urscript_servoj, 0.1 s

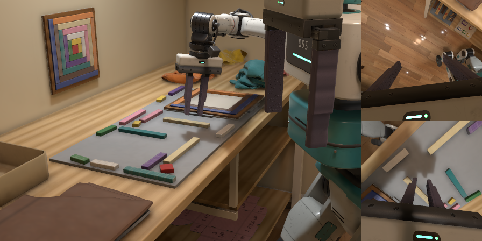R joints 77 78 -68 135 -91 93 -38, 345 -301 72, 13 2 -99, 99 7 13, 30. L joints -4 125 21 89 126 -103 12, 369 450 301, 0 0 -100, 0 -100 0, 128. Torso joints 272. Base. Camera 620 998 507, -17 -93 -33, -98 19 -2
servoj([1.3375, 1.3669, -1.1912, 2.3542, -1.5960, 1.6261, -0.6702]) # right
rq_move(196) # right
servoj([-0.0775, 2.1809, 0.3701, 1.5544, 2.1929, -1.8055, 0.2008]) # left
rq_move(0) # left
set_torso([0.272])
set_base([0.000, 0.000, 0.0000])

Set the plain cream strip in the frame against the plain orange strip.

servoj([1.3767, 1.1870, -1.2339, 2.3024, -1.6131, 1.6907, -0.3841]) # right
servoj([-0.0765, 2.1787, 0.3690, 1.5563, 2.1923, -1.8047, 0.2014]) # left
